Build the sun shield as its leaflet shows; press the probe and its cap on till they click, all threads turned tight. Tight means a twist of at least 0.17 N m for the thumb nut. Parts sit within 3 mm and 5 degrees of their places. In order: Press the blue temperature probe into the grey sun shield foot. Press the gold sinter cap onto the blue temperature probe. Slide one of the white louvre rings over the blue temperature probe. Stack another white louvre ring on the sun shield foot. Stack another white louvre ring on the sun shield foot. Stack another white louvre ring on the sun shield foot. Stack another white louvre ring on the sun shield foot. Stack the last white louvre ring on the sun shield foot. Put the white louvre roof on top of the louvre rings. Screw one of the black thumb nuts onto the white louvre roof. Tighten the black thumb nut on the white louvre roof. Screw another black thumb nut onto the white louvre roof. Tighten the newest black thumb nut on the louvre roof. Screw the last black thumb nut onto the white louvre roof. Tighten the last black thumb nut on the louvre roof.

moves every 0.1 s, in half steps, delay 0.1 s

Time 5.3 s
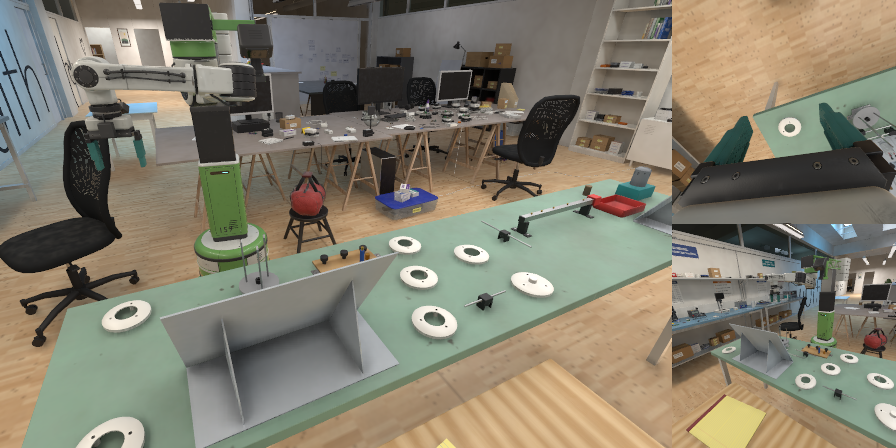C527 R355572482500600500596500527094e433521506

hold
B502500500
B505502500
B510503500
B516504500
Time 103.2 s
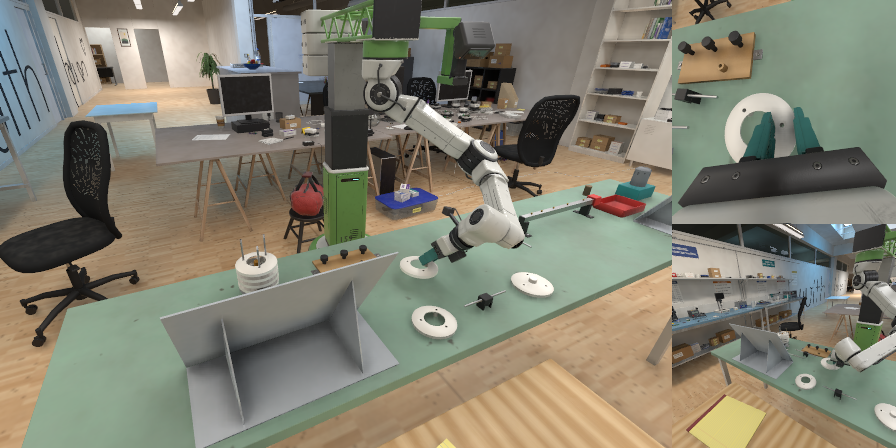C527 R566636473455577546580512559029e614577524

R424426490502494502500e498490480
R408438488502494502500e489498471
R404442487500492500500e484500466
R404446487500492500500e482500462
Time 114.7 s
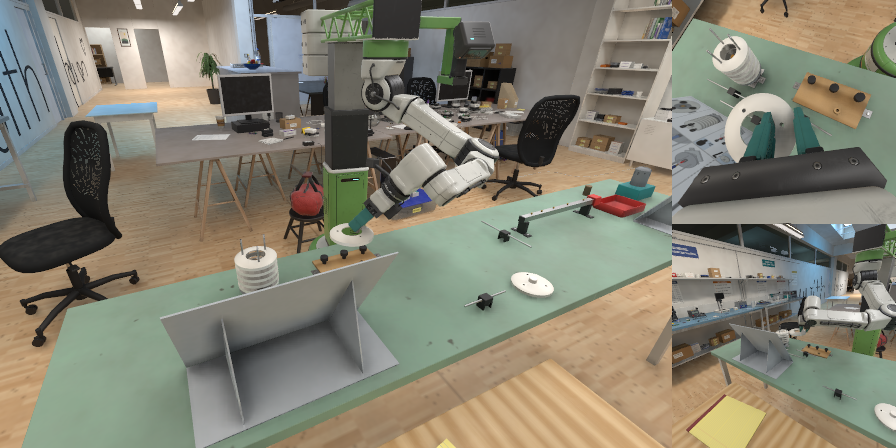C527 R508599455440576524548509587029e600570496

R414450536502506500500
R411458532502506502500
R404468525500506502500e446480446
R399482516500506500500e435480443
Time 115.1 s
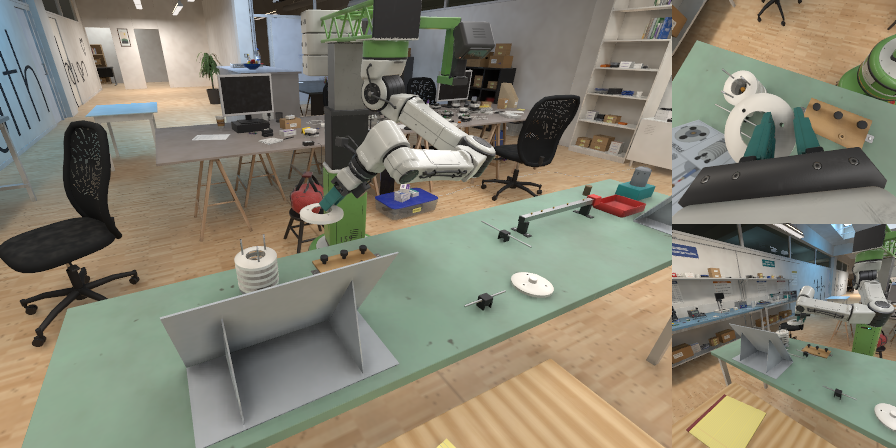C527 R489589463442576528552509585029e590565485

R400500501502506500500e425490446
R400516489502506500500e418500453
R403530481500504500500e415504459
R408540474500504500500e418508469
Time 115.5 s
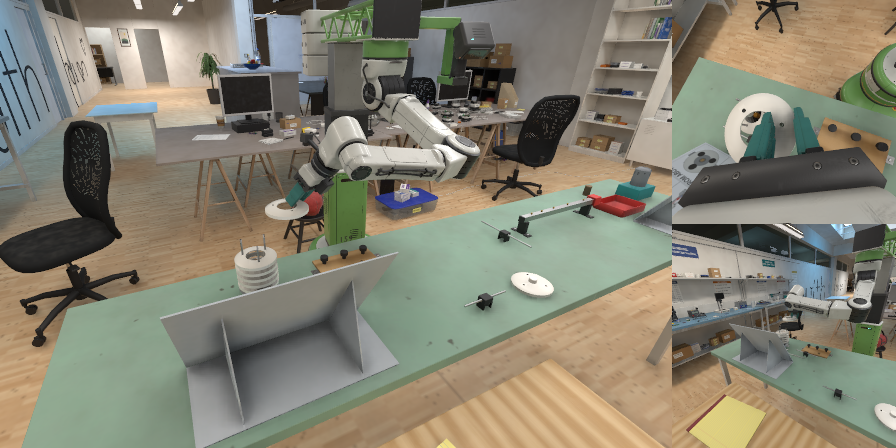C527 R467590463444576532556507582029e572564474

R423546475e425512478
R439546479500502500500e440514487
R464544486498502500500
R485538494
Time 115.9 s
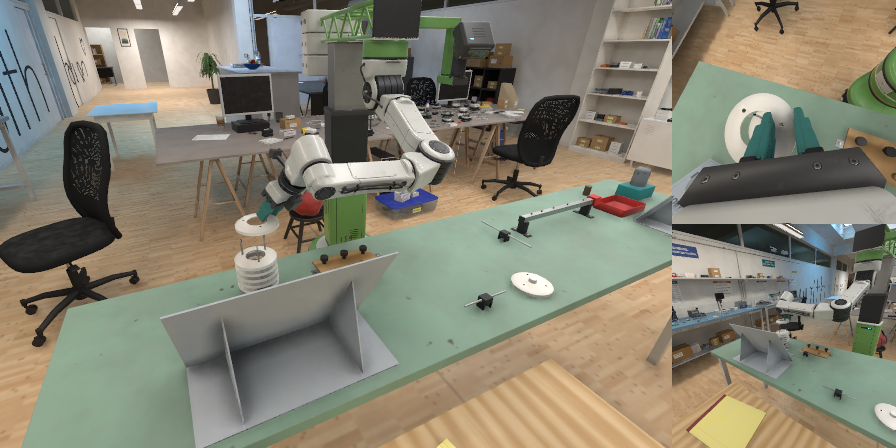C527 R451600458445576534558506581029e558567471

R498522498
hold
hold
hold
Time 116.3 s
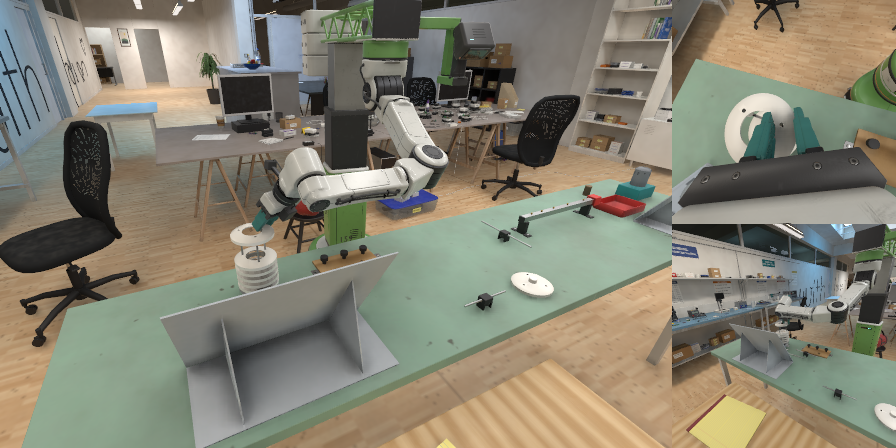C527 R451604458445576533558507581029e558568472

R502508500
R504518500
R502524500
R500528500
R500538500
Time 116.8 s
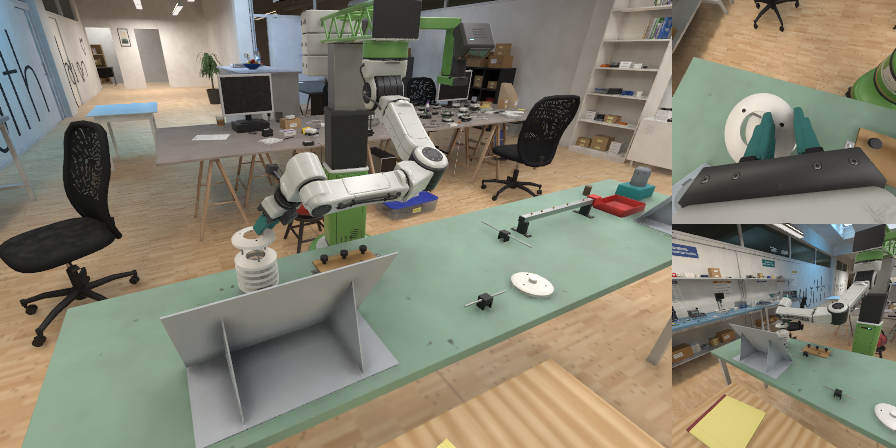C527 R451608457445576533558507581029e558571473

R500546500
R500540500
R500528500e498508504
R500514500
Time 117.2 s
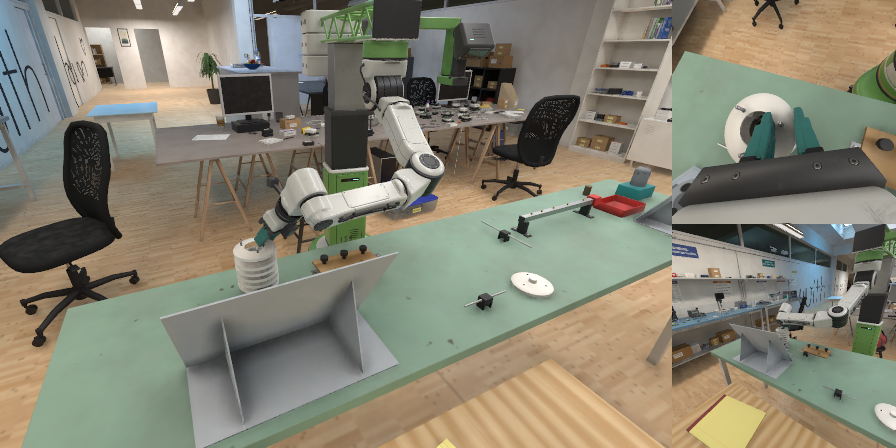C527 R451617458445576533558507581029e557575475

hold
R502502500500500500500
hold
R500502500500500500510
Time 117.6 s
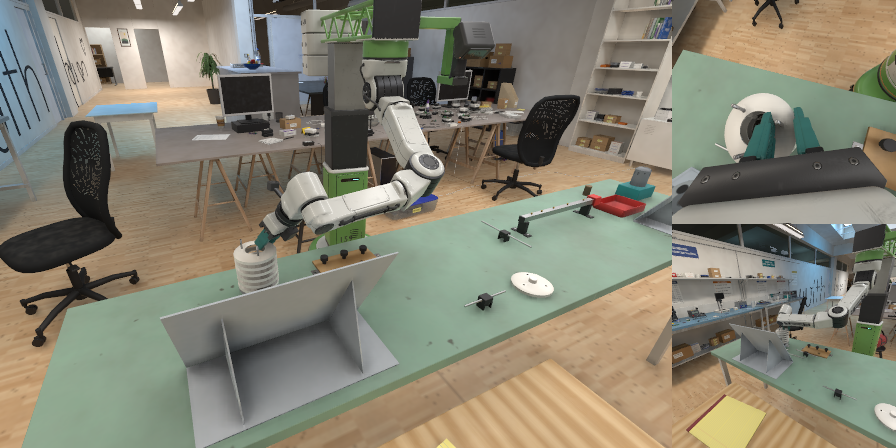C527 R451618457444576533558507581029e558575475

R500502500500500500506
hold
hold
hold
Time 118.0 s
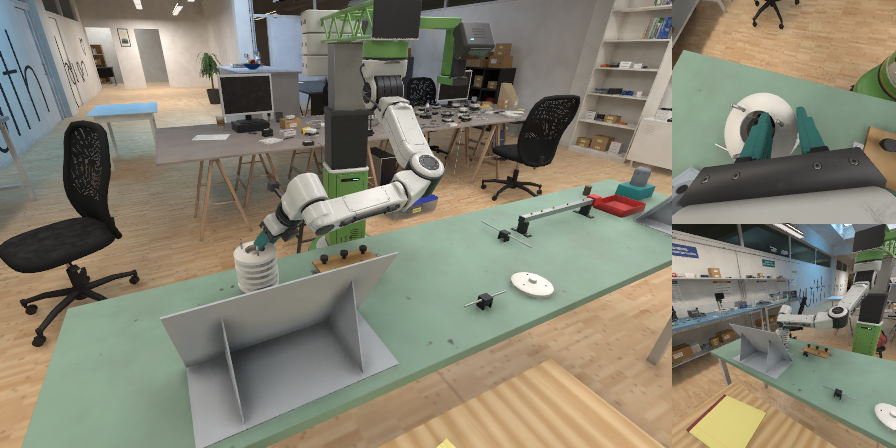C527 R451618457444576533558507581039e557576475

hold
hold
hold
R500478500
R500456500
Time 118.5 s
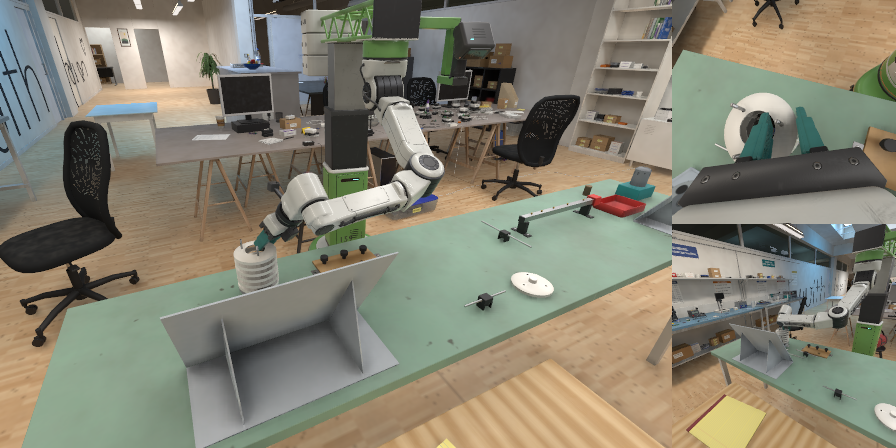C527 R451617457444576533558507581035e558575475

R500436500
R500424500e504458481
R500430500
R500448502
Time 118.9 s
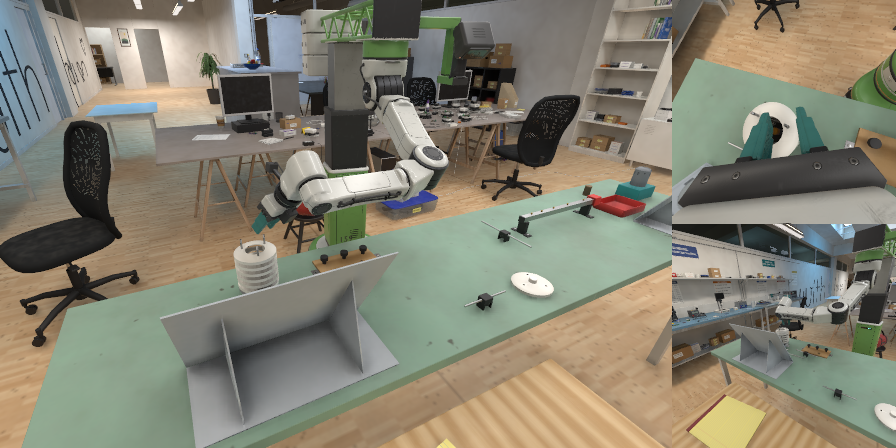C527 R451602457444576533558507581035e559567471

R500472502
hold
R500498500
hold
hold
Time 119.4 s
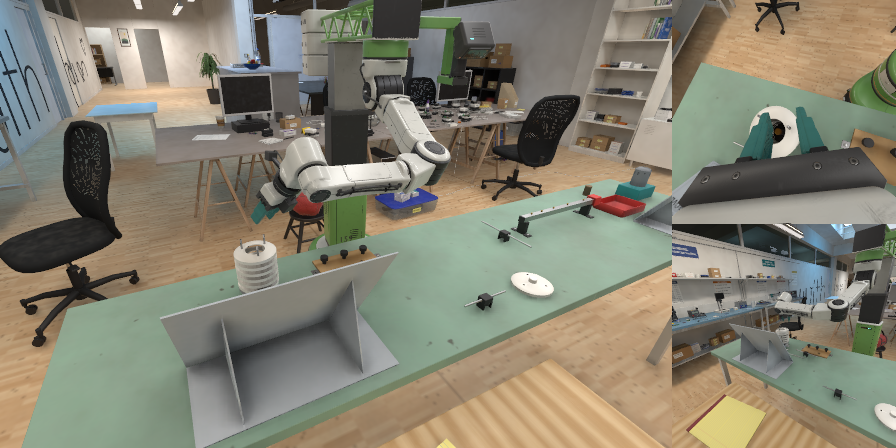C527 R451598457444576533558507581035e559566471

B497495500
B491485500
B486476500
B483470500
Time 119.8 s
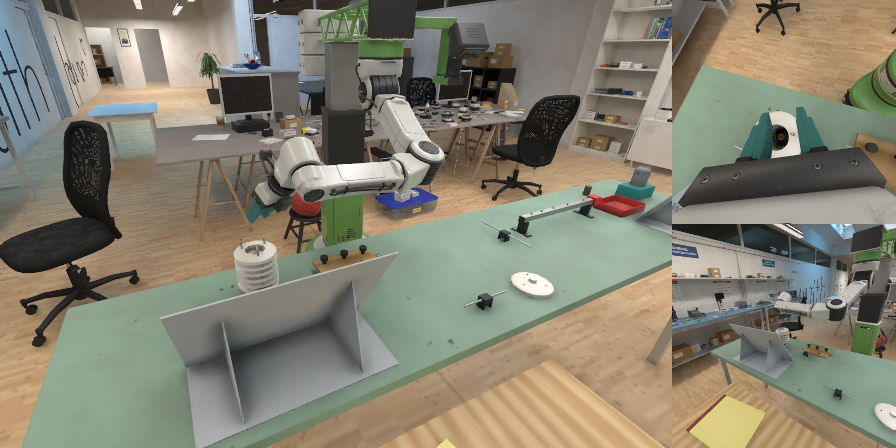C527 R444598459444576533558507581035e552566473

B481466500
B480465500
B481468500
B484473500
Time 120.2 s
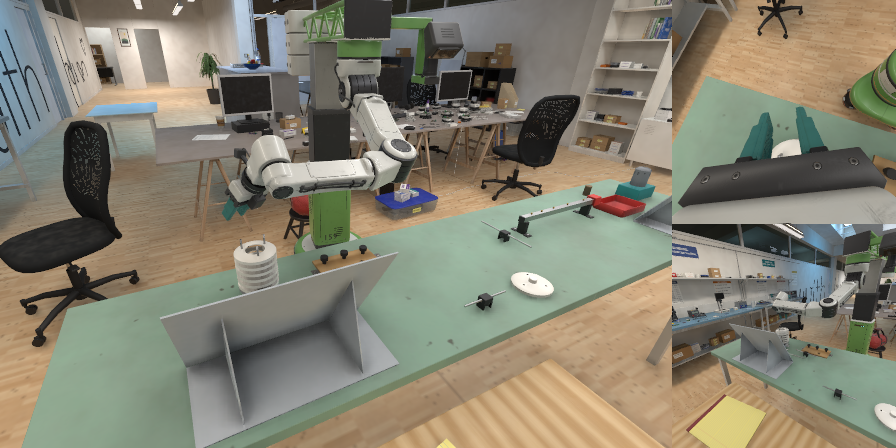C527 R427598464444576533558507581035e535566477

B488480500
R500500500 B494490500
hold
hold
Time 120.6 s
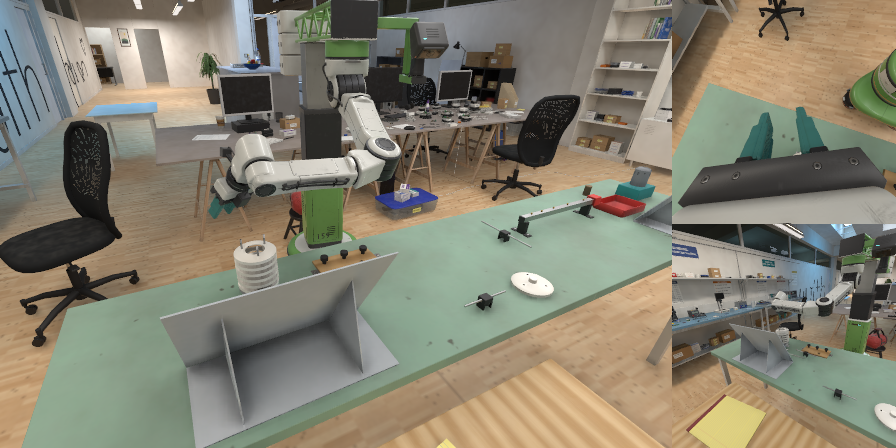C527 R422598465444576533558507581035e529566479

hold
hold
hold
R520500500500494500505
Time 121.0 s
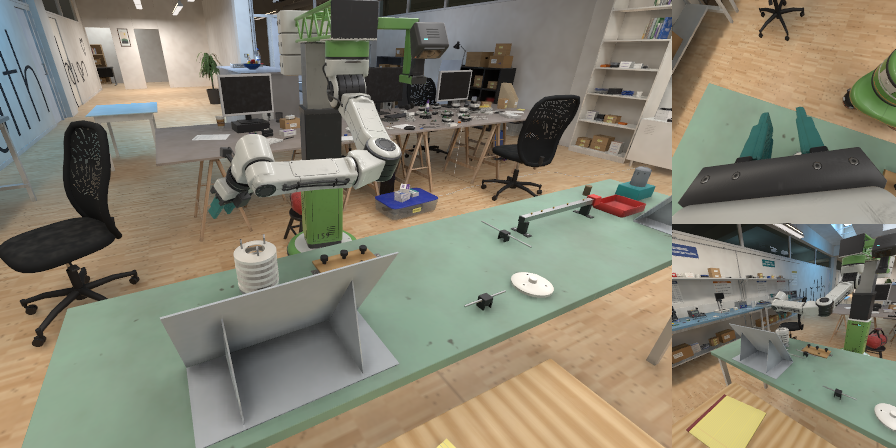C527 R422598465444576533558507581035e529566479

R544500499500486500500
R574498496500478500500
R592498496502474500500e593510542
R604500494502470500500e601510553
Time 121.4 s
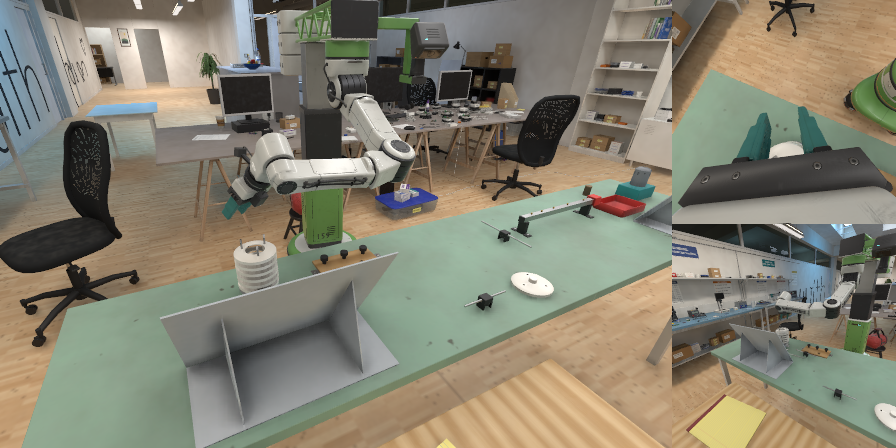C527 R436598465440576525545507589040e545568485

R606500494502468500500e600510563
R608500496502470500500
R608500494502470498500
R608504494502468498500
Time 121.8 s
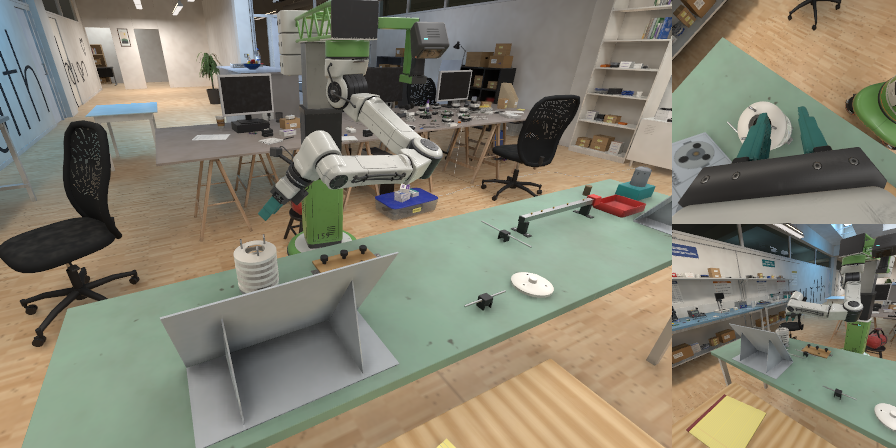C527 R460599463436576511523506597040e566571500

R608508496502468500500e574510586
R610510495502468500500e569508591
R610512494500470500500e559508592
R608514494500470500500e549510591
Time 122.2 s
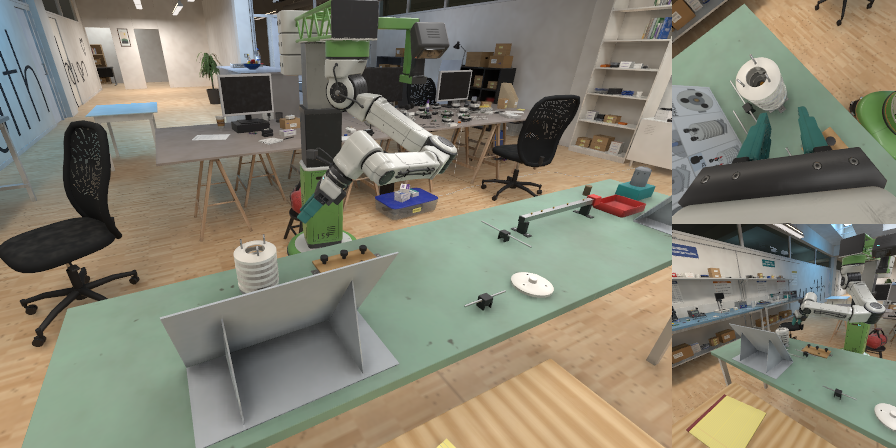C527 R484601461435576495499506600040e581573520

R608518494502468500500e538512590
R608520494502468500500e530512589
R608520494502468500500e524510586
R610522494502468500500e519508582
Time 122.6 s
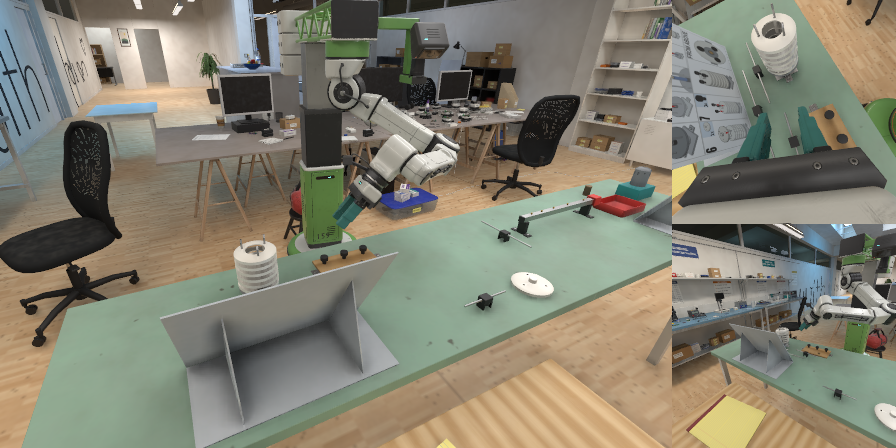C527 R507605460438576480475504597040e588576540

R610522495502470500500e513508577
R608520496500470500500e508508572
R608520494500468500500e505506566
R610522494502468500500e503504558
